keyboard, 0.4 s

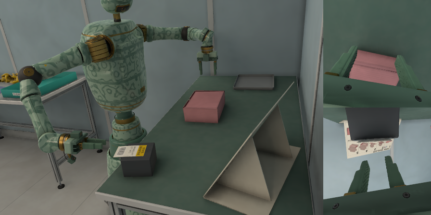R -289 487 890, 99 10 -12, 10 16 98, 30. L 221 433 1515, 0 100 1, 94 1 -34, 70. Base. Camera 595, -4 38 92, 99 12 0

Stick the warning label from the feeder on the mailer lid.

R> d5 f6 s2 i45 e5 l6
